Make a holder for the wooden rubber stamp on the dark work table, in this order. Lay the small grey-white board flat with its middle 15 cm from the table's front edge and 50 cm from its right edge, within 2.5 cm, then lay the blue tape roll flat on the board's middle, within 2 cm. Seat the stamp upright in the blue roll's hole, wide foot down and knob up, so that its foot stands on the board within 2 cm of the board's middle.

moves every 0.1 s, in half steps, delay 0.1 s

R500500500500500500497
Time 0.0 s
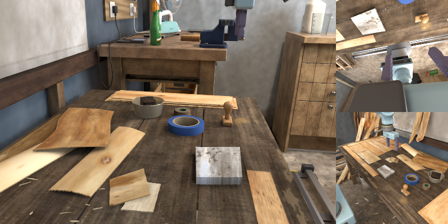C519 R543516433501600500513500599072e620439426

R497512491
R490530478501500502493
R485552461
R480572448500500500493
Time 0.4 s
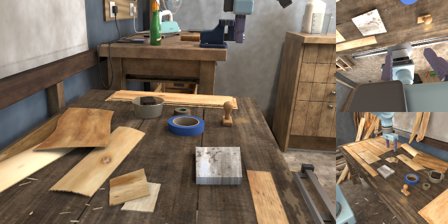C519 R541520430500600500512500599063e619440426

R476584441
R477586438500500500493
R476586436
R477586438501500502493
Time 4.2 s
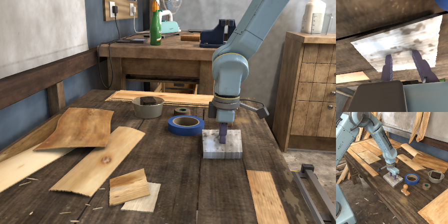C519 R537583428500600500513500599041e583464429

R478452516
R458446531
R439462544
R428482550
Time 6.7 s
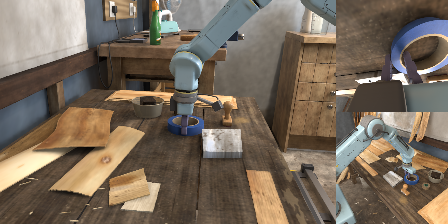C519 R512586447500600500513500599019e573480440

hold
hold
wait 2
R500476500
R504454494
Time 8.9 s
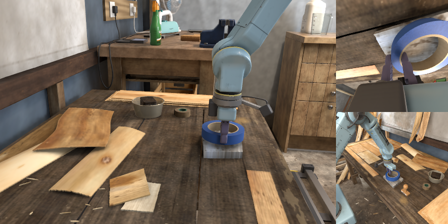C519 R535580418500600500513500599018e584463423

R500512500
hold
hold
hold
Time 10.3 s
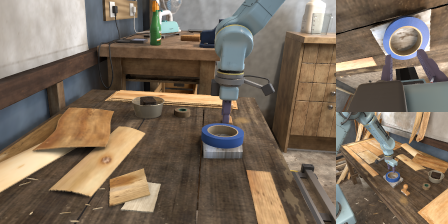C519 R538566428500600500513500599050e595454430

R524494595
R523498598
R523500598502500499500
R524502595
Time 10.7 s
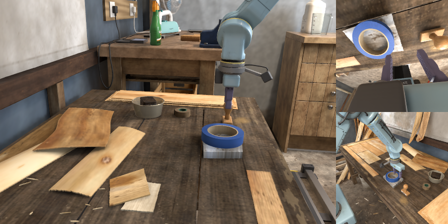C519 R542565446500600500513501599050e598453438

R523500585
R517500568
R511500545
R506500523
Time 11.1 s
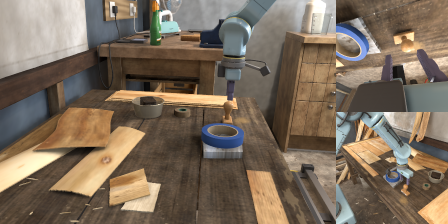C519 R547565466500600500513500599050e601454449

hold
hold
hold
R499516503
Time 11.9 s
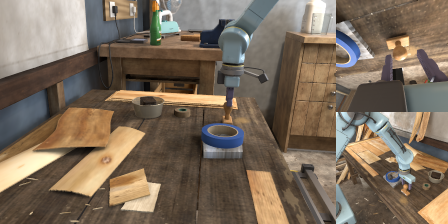C519 R548572469500600500513500599050e597457451

R501528502
R500514500
hold
hold
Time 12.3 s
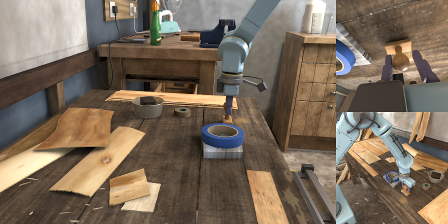C519 R548578469500600500513500599041e594460453

R500500500500500500460
hold
hold
hold
hold
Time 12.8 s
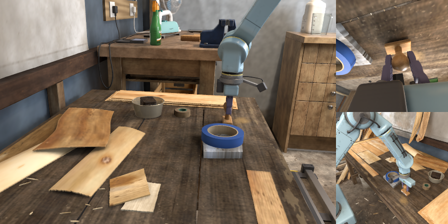C519 R548578469500600500513500599030e594460453

hold
hold
hold
R500478500
R499456496
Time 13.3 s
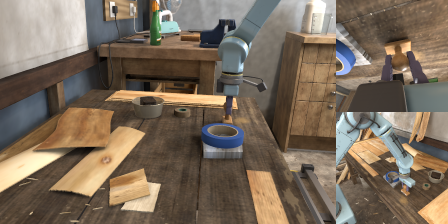C519 R548577469500600500513500599030e594460453

R495438479
R489436455
R483450430
R477472415
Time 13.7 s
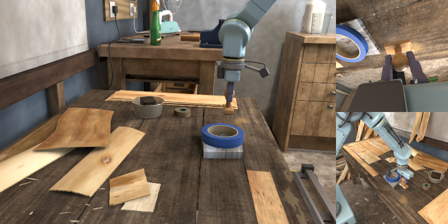C519 R545563460500600500513500599030e600453444

R474488405e492496458
R474496405
R475502407
R477504413
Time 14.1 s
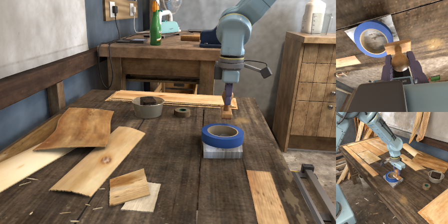C519 R540562442500600500513499599030e598452437

R481506432
R489508455
R494506477
hold
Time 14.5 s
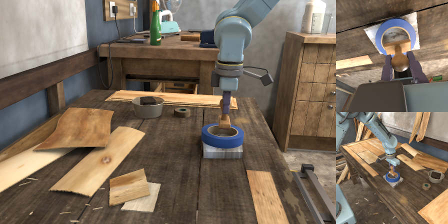C519 R537564428500600501513499599030e595454429

hold
hold
R498514501
R496526501
R496532501
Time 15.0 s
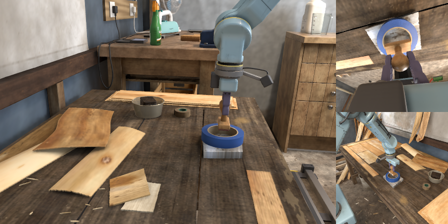C519 R537566428500600500513500599030e593456429

R500530500
R500530500
R500526500
R500514500
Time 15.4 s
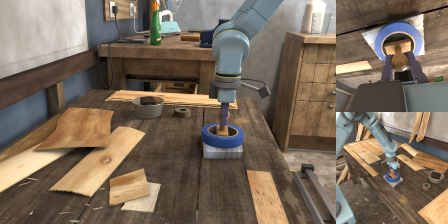C519 R536572428500600500513500599030e590458429

hold
hold
R500502500500500500520
hold
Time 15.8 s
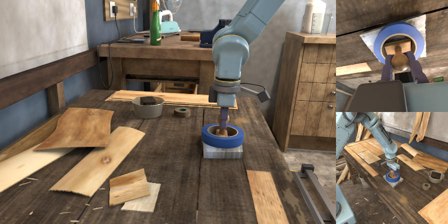C519 R536573428500600500513500599030e589459429

hold
hold
hold
hold
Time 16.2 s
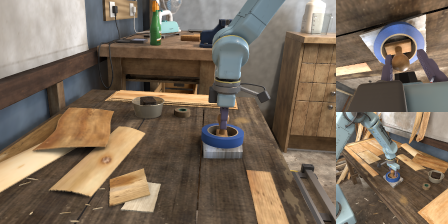C519 R536574428500600500513500599050e589459429

R501488497
R501470496
R500446494
R501422496
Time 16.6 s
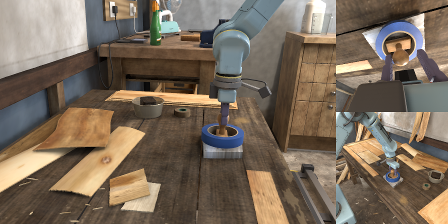C519 R536567428500600500513500599050e592456429

R509410497
R523412499
R528426497
R526446495
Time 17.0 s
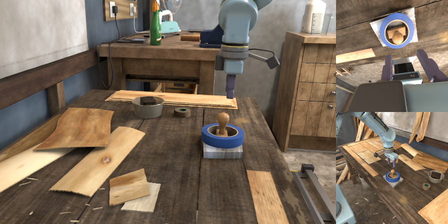C519 R540550427500600500513500599050e602449428

R516470497
R508490499
hold
hold
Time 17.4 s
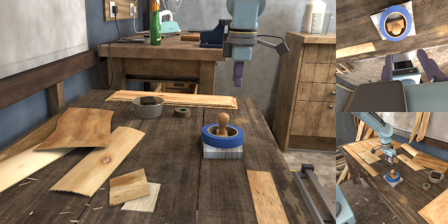C519 R543545427500600500513500599050e609445427

hold
hold
hold
hold
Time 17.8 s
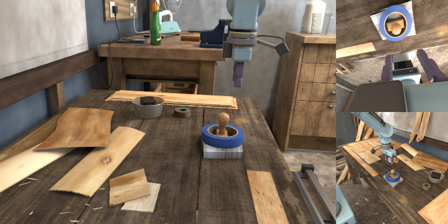C519 R543545427500600500513500599050e609445427

hold
hold
hold
hold
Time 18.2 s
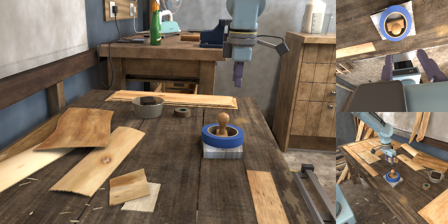C519 R543545427500600500513500599050e609445427

done
